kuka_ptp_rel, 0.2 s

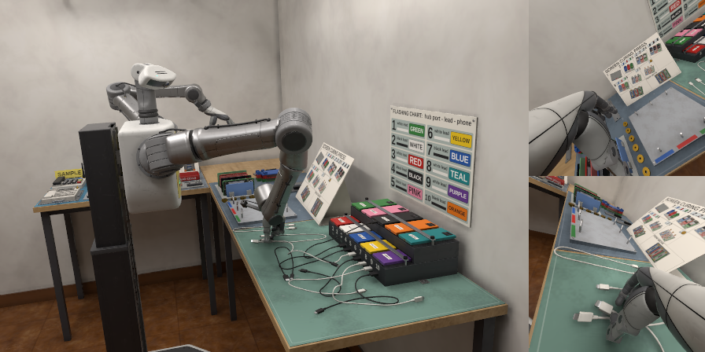R joints 95 44 -139 124 -20 -27 130, 440 -46 4, -12 7 -99, 62 78 -2, 6, tips 17 35 122, 18 67 123, 7 47 80, -11 43 71. L joints 77 139 -73 129 -70 52 -169, 356 449 332, 0 0 -100, -100 0 0, 104, tips 9 10 133, 25 -112 135, 6 -113 135, -11 -113 131. Torso joints 714. Base. Camera 86 -1536 633, 22 95 -24, 97 -24 -5

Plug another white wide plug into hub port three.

R: PTP_REL {A1 1.43, A2 0.74, A3 -0.12, A4 0.93, A5 0.28, A6 1.16, A7 -0.65}
R: GRIP(12.8)
R: SET_thumb({thumb_x 0.0, thumb_y -0.9, thumb_z 0.4})
L: PTP_REL {A1 0.04, A2 0.08, A3 -0.06, A4 0.02, A5 0.04, A6 -0.02, A7 -0.08}
